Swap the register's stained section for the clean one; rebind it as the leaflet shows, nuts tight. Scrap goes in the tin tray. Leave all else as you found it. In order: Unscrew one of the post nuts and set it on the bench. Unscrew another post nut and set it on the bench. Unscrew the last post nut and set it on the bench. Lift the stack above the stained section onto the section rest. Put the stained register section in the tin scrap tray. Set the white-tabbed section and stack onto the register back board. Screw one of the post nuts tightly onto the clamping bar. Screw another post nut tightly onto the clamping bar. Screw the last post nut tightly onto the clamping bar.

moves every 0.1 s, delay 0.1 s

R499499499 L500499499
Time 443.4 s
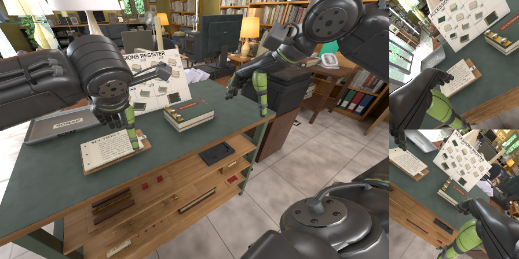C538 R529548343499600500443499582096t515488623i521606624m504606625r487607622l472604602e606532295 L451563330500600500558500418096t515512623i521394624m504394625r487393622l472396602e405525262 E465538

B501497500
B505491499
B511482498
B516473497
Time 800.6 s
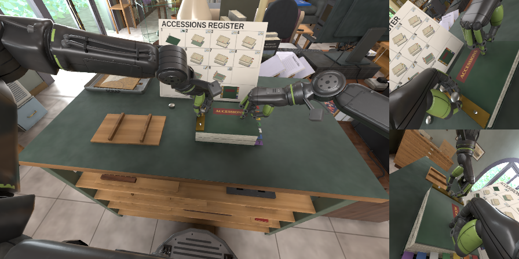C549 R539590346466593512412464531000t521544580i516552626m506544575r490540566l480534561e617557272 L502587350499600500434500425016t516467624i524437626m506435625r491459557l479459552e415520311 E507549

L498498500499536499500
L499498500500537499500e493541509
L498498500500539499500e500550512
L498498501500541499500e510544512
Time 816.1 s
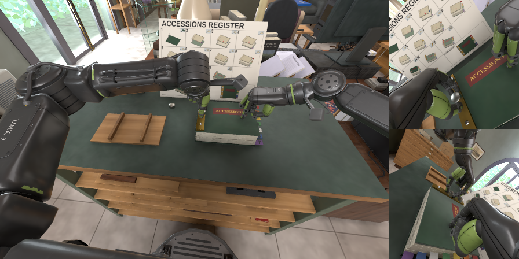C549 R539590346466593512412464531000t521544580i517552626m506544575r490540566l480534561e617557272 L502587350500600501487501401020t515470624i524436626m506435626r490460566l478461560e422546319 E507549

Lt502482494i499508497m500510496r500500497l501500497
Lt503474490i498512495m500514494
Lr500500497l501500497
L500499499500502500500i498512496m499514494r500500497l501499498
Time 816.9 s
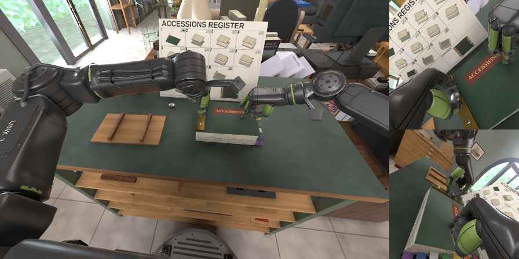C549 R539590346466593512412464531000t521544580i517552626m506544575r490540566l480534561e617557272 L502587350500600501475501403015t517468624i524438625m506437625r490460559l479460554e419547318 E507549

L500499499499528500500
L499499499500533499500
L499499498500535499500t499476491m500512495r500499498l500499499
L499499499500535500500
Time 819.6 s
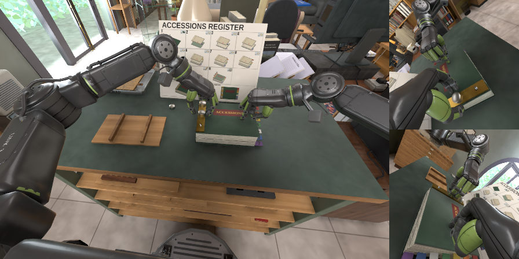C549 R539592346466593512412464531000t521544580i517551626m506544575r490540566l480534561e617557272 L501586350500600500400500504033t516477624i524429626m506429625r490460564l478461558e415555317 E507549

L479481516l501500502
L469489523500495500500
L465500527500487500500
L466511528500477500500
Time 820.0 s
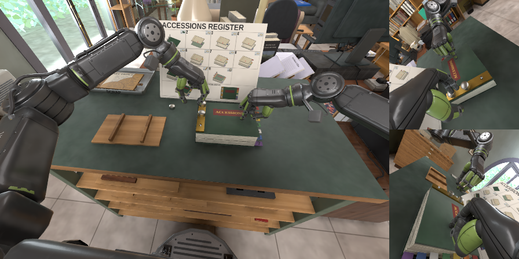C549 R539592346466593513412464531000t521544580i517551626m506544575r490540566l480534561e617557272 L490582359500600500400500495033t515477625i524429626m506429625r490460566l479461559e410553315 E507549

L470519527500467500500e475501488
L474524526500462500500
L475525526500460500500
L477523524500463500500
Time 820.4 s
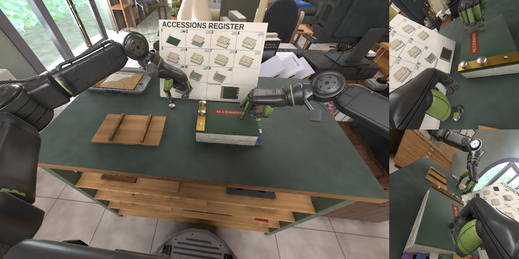C549 R539591346467593513412464531000t521544580i517551626m506544575r490540566l480534561e617557272 L477591371500600500417500444033t515477625i524429626m506429625r490460566l479461559e401554310 E507549

L480519520500468500500
L487513513501479500500
L495505506501491500500
hold
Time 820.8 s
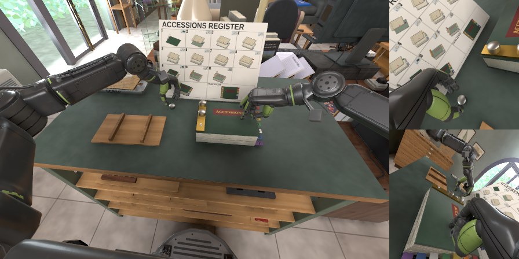C549 R539591346467593513412464531000t521544580i517551625m506544575r490540566l480534561e617557272 L471597377501600500439500420033t515477625i524429626m506429625r490460566l479461559e399555309 E507549

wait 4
L501499499
hold
hold
hold
L501506499
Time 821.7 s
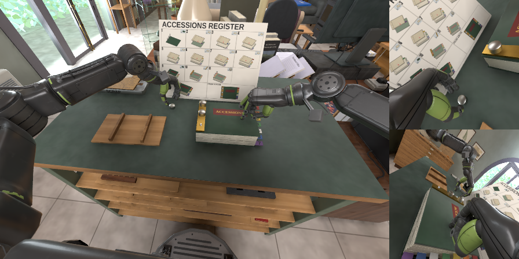C549 R539591346467593513412464531000t521544580i517551625m506544575r490540566l480534561e617557272 L471597377500600500439500421033t515477625i524429626m506429625r490460566l479461559e399555309 E507549

L501513499
L500514499
L500512500500499500500
L500510500
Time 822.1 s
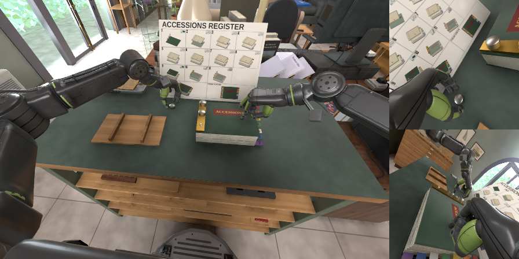C549 R539591346467593513412464531000t521544580i517551625m506544575r490540566l480534561e617557272 L472602377500600500439500421033t515477625i524429626m506429625r490460566l479461559e399558309 E507549

L500509499
L500505499
hold
hold
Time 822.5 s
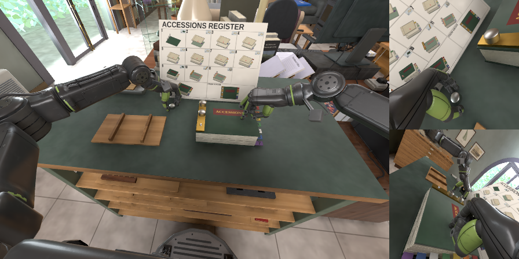C549 R539591346467593513412464531000t521544580i517551626m506544575r490540566l480534561e617557272 L472605377500600500440500420033t515477625i524429626m506429625r490460566l479461559e399559309 E507549

Lt500494500i500506500m500505500
hold
Lt500493500i500506500m500505500
Lt500493499i500506500m500505500
Lt500493499i500506500m500505500
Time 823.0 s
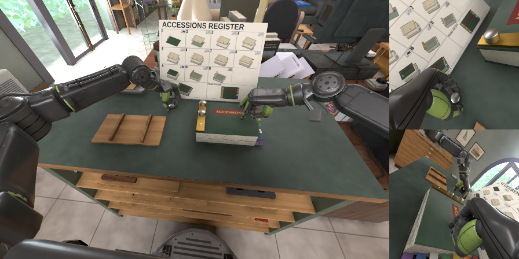C549 R539591346467593513412464531000t521544580i517551626m506544575r490540566l480534561e617557272 L471604377500600500440500420023t515473625i524436626m506434625r490460566l479461559e399559309 E507549

Lt500493500i500506500m500505500
Lt500495499i499502499m500502499
Lt501488497i499504498m500504498r500499498l500500499
L500501500t501482494i498507497m499507496r500500497l500500497
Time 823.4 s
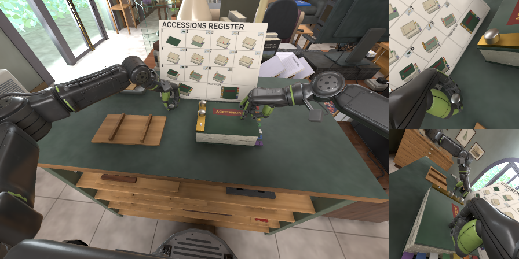C549 R539591346467593513412464531000t521544580i517551626m506544575r490540566l480534561e617557272 L471604377500600500440500420019t515472625i524439626m506437626r490460566l479461559e399559309 E507549

Lt502481493i498508497m499508496
Lt501481494i498510497m500509496r500500497l501499497
Lr500500497
Lm500509497l501499498
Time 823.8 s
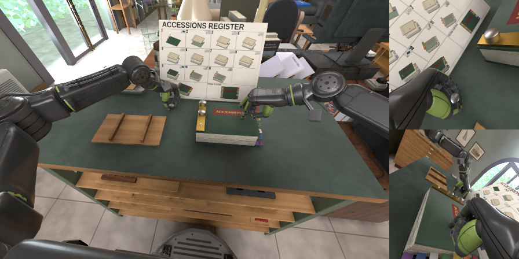C549 R539591346467593513412464531000t521544580i517551625m506544575r490540566l480534561e617557272 L471605377500600500440500420016t515469624i524440625m506437625r490460563l479461556e399559309 E507549

Lr500500497l500500498
L500495500
L500487500500499500500r500499497l500500498
L504478494500493500500
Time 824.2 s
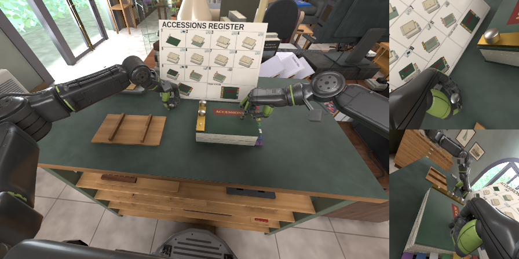C549 R539591346467593512412464531000t521544580i517551625m506544575r490540566l480534561e617557272 L471603377500600500440500420016t515469624i524440626m506437625r490460559l479460553e399558309 E507549

L510473484500484500500e501484502
L516473475500475501500r500499499l500499499e506482505
L520476469500469501500e514485509
L523478465500466500500e523486514
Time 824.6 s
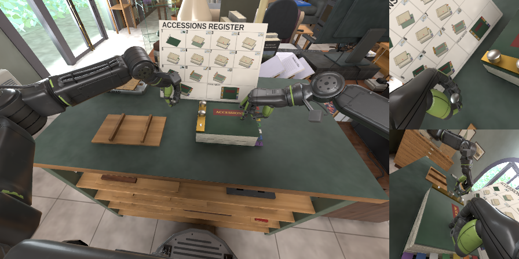C549 R539591346467593513412464531000t521544580i517551625m506544575r490540566l480534561e617557272 L477593370500600500464500407016t515469624i524440626m506437625r490459557l479459552e402552311 E507549

L523477465500465500500r499499499l500499499e533484517
L523480465500464501500e540482518
L525482466500464501500e549473517
L525488467499462501500e554464513
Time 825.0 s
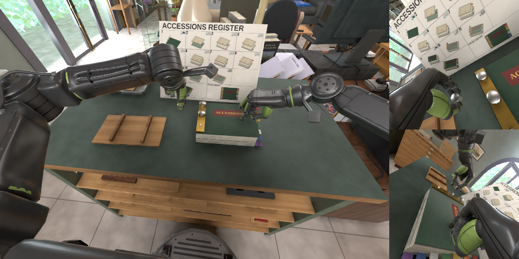C549 R539591346466593513412464531000t521544580i517551625m506544575r490540566l480534561e617557272 L487584355501600501517501401016t515469624i524440626m506437625r490458556l478458551e418543318 E507549

L524493471499461501500e556456506
L524500474499460501500e558459500
L523502476499460501500e558463494
L519504480499465500500e549470491
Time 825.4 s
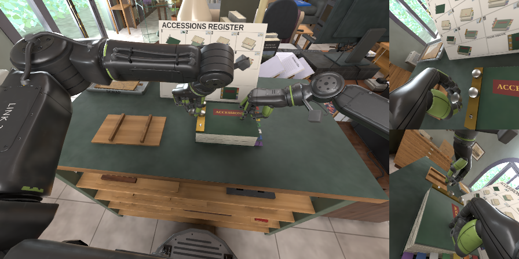C549 R539591346466593512412464531000t521544580i517552626m506544575r490540566l480534561e617557272 L497583343500600500568500427016t515469624i524440626m506437625r490458556l478458551e442526318 E507549

L511509487500473500500e535481492
L504509494500483500500e520491495
L501504499e509496497
hold
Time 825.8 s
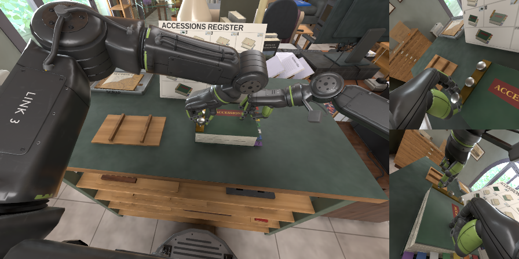C549 R539592346466593512412464531000t521544580i517552626m506544575r490540566l480534561e616557272 L502586338500600501589500454016t515469624i524440626m506437625r490458556l478458551e451521316 E507549

hold
L499499499
L499500499
L498501499e500497499
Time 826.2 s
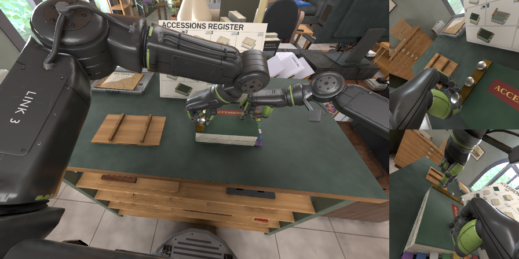C549 R539591346466593512412464531000t521544580i517552626m506544575r490540566l480534561e617557272 L502586338500600500589500454016t515469624i524440626m506437625r490458556l478458551e452521316 E507549

L497503499e501494498
L498503499e502493497
L499503499e502496498
hold
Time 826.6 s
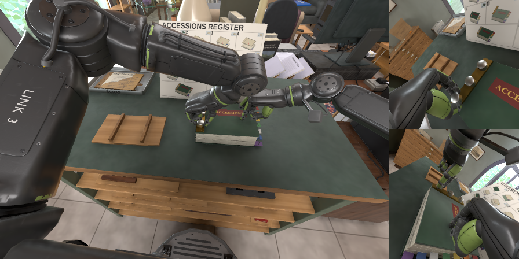C549 R539592346466593513412464531000t521544580i517552626m506544575r490540566l480534561e617557272 L501588338500600501589500454016t515469624i524440626m506437625r490458556l478458551e452519315 E507549

hold
L499500500499506500500
L500501500499516500500
L499501500500533499500
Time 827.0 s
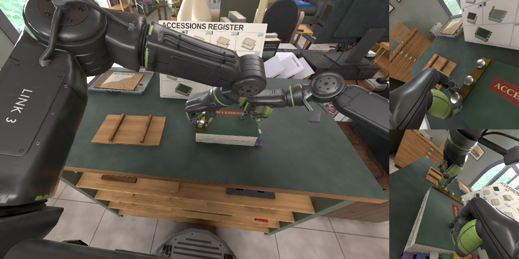C549 R539592346466593512412464531000t521544580i517552626m506544575r490540566l480534561e617557272 L501588338499600500583500445016t515469624i524441625m506437625r490458556l478458551e451518315 E507549

L499501500500548499500e466491498
L499500500500554499500
L499500500500556500500
L499501500500556500500e447505496
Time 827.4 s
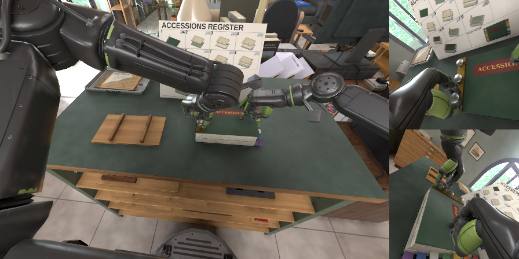C549 R539592346466593513412464531000t521544580i516552626m506544575r490540566l480534561e617557272 L502588338500600500522500402015t516470624i524441625m506438625r490458556l478458551e434517314 E507549

L499501499500556499500
L499500500500553499500e450514492
L499500500500551499500e460511490
L499500500500545499500
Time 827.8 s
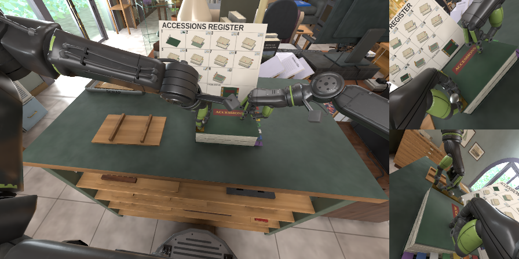C549 R539592346466593513412464532000t521544580i517551626m506544575r490540566l480534561e617557272 L502588338499600500445500416015t516469624i524441625m506438625r490458556l478458551e414521311 E507549

L499500500500540499500e478510494
L499500500499537499500
L500500501500536499500
L500500501500536499500t499482494i499507497m500509496r500499500e493536508
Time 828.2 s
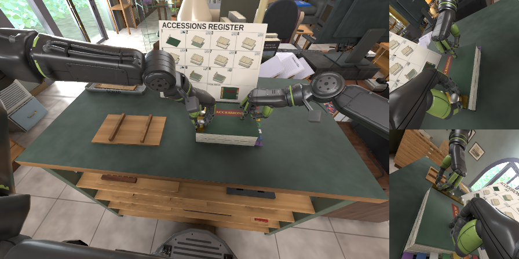C549 R539592346467593513412464532000t521544580i517551626m506544575r490540566l480534561e617557272 L501588337500600500409500459015t516470625i524441625m506438625r490458556l478458551e407526310 E507549

L500499500500536499500e498546511
L500499501500540500500e507551513
L499499501500546500500
L499499501499551500500
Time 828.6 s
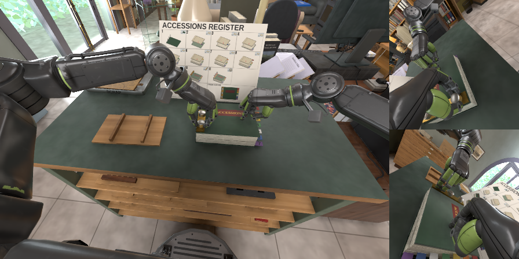C549 R539592346467593513412464532000t521544580i517551625m506544575r490540566l480534561e617557272 L501588337499600501402499518015t516469624i524441625m506438625r490457556l478458551e410545315 E507549

L500499501499554500500
L500499500500547499500
L500498500500526499500
hold
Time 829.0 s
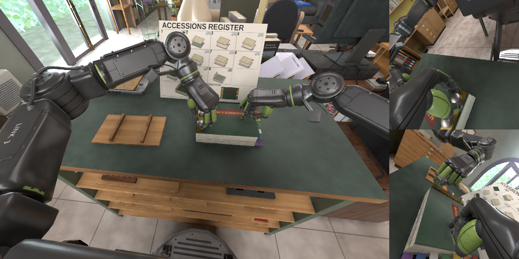C549 R539592346466593512412464532000t521544580i517551625m506544575r490540566l480534561e617557272 L501589337501600500430500572015t516469624i524441625m507438625r490457556l478458551e423550319 E507549

hold
L500499499500500500500t497483494
hold
hold
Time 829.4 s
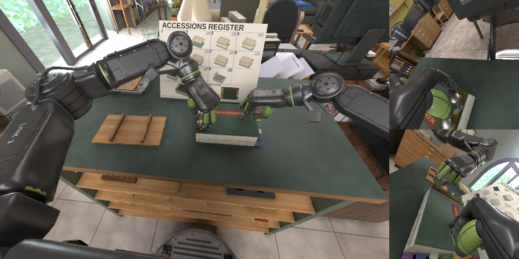C549 R539592346467593513412464531000t521544580i517551625m506544575r490540566l480534561e617557272 L501589337501600500431501572015t515469624i524441625m507438625r490457556l478458551e423550319 E507549

hold
Lt498483495i499507498
L501499500500499501500t499492498i499503499m500504498
L501499500500497501500t500501500i500499500m500499500
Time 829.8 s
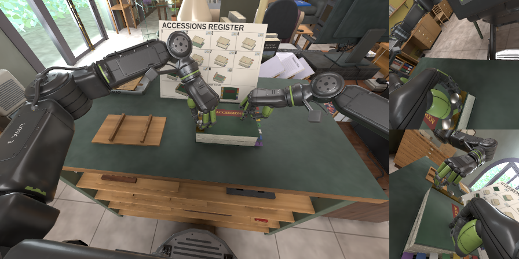C549 R539592346467593513412464532000t521544580i517551625m506544575r490540566l480534561e617557272 L501589337501600500431501572016t515470624i524441625m507437625r490457556l478458551e423550320 E507549

L501498500500492501500t500502500i500497500m500498500
L501499500500483501500t500504500i500496500m500496500
L500499500500467501500t500503500i500496500m500496500
L500499499500453500500e463491487
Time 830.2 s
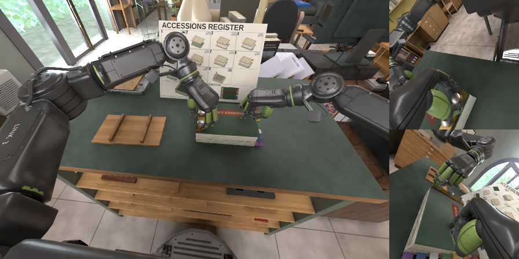C549 R539592346466593512412464531000t521544580i517552626m506544575r490540566l480534561e617557272 L501589337499600500414499551024t515474625i524437625m507433625r490457556l478458551e417550318 E507549

L499499498500450500500i500496500r500501502l500501501e464481485
L500499498500453499500r500500504l500500503
L501500499500456499500r500502506l500501503e483476489
L501500499500459499500i500499500r500501503l501502506
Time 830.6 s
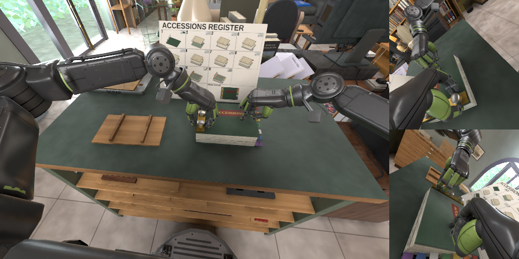C549 R539592346467593513412464532000t521544580i517551626m506544575r490540566l480534561e617557272 L501589337500600500402500482027t515475625i524433625m507432625r490458560l478459553e406541312 E507549

L500499499500461500500r500500502
L501499499500460500500r500500502l500500503e506474498
L501499499500459500500l500500502
L501499500500458500500r500500502
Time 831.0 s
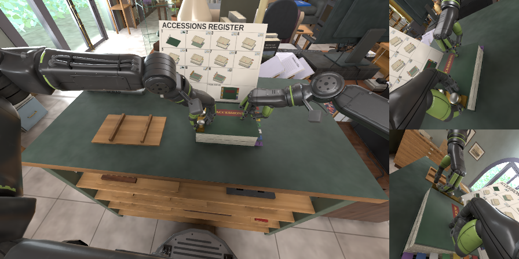C549 R539592346467593513412464532000t521544580i517551626m506544575r490540566l480534561e617557272 L501588337500600500428500430028t515475625i524433625m507432625r490459563l478460558e408531312 E507549

L501499501500453500500i499499500r500500502
L501499501500448500500e543485511
L501499501500445500500r500501501
L501499501500443501500r500501501
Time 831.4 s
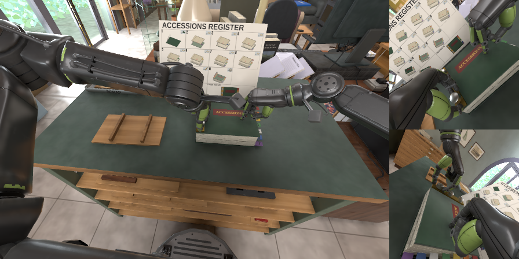C549 R539592346467593513412464531000t521544580i517551626m506544575r490540566l480534561e617557272 L502588337501600500494500400028t515475625i523432625m507432625r490459565l478461559e424525316 E507549

L500499500500444501500e554496507
L500499500500444501500e553492501
L500499500499444501500e551486495
L500500499499446501500e548480489
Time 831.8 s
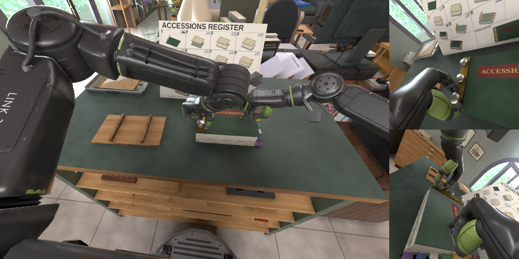C549 R539592346466593512412464531000t521544580i517551626m506544575r490540566l480534561e617557272 L502588338500600500570500429028t515475625i523432625m507432625r490460566l478461559e446522316 E507549

L500499499500465501500e531484490
L500498499500486500500
hold
hold
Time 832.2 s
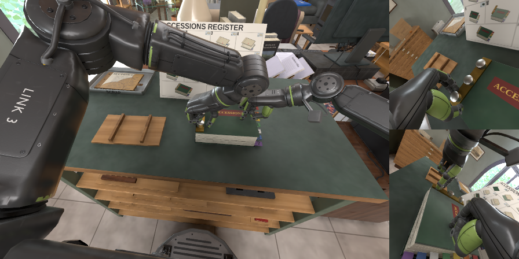C549 R539592346466593513412464531000t521544580i517552626m506544575r490540566l480534561e617557272 L502588338500600500589500455029t515475625i523432625m507431625r490460566l478461559e453517314 E507549

L499500500
hold
L499500500
L498500500
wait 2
